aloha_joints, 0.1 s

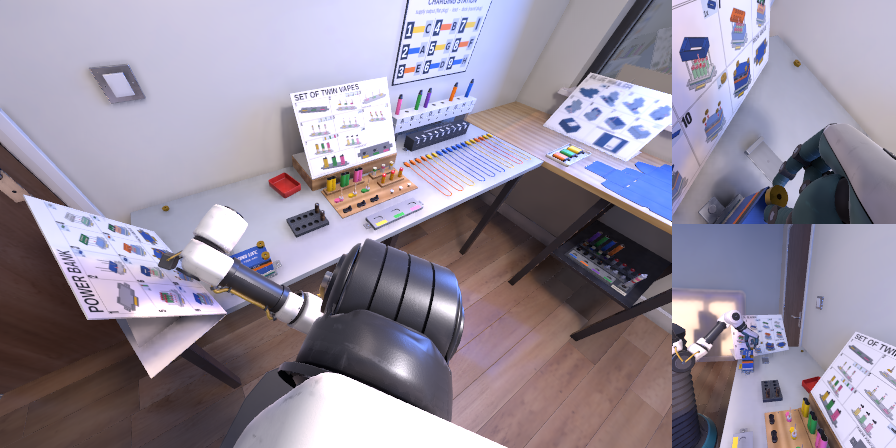R joints 7 13 123 -4 -95 25, 433 -316 103, 0 -1 -100, 91 -41 1, 7, tips 15 31 125, 19 60 125, 6 44 69, -10 42 61, -22 41 56. Torso joints 348. Base. Head -69 47. Camera 37 -79 647, 22 -63 -74, -93 -36 3
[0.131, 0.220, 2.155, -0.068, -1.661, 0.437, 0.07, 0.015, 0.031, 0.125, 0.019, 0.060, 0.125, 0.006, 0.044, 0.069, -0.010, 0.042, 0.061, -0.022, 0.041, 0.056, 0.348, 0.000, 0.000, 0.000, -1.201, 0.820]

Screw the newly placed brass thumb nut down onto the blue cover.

[0.132, 0.218, 2.155, -0.069, -1.662, 0.436, 0.05, 0.018, 0.029, 0.125, 0.015, 0.063, 0.125, 0.006, 0.044, 0.069, -0.010, 0.042, 0.061, -0.022, 0.041, 0.056, 0.348, 0.000, 0.000, 0.000, -1.201, 0.820]
